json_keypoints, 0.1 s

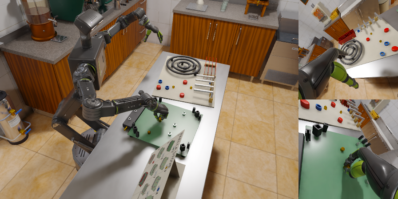R 494 -307 949, 0 0 -100, 87 48 0, 6, tips 14 35 124, 23 51 124, 6 60 126, -10 40 61, -21 40 55. L 437 275 1168, 0 0 -100, -100 0 0, 96, tips 15 12 123, 21 -106 124, 4 -106 125, -13 -107 122, -28 -104 102. Base. Camera 426 -1293 1948, 0 76 -65, 100 3 3
{"right": {"points": [493.7, -306.3, 1068.8, 482.6, -312.8, 948.8, 505.0, -300.4, 948.8], "thumb": [14.0, 34.9, 124.1], "index": [22.9, 50.9, 123.7], "middle": [6.0, 60.2, 125.6], "ring": [-9.8, 39.9, 60.9], "little": [-20.7, 39.8, 54.8]}, "left": {"points": [436.6, 275.0, 1288.4, 378.9, 275.1, 1168.2, 494.9, 275.1, 1168.5], "thumb": [15.0, 12.0, 123.1], "index": [21.1, -105.6, 124.2], "middle": [4.0, -106.2, 125.3], "ring": [-12.6, -106.9, 121.5], "little": [-28.2, -104.4, 102.2]}, "base": [0.0, 0.0, 0.000]}

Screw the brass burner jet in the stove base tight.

{"right": {"points": [494.1, -306.8, 1069.7, 484.3, -309.3, 949.8, 503.8, -305.1, 949.7], "thumb": [16.4, 51.8, 117.6], "index": [21.9, 47.2, 122.8], "middle": [5.4, 49.9, 121.3], "ring": [-9.8, 39.9, 58.7], "little": [-20.0, 39.9, 54.4]}, "left": {"points": [436.7, 275.2, 1288.2, 379.0, 275.4, 1168.1, 495.0, 275.4, 1168.4]}, "base": [0.0, -0.1, 0.000]}
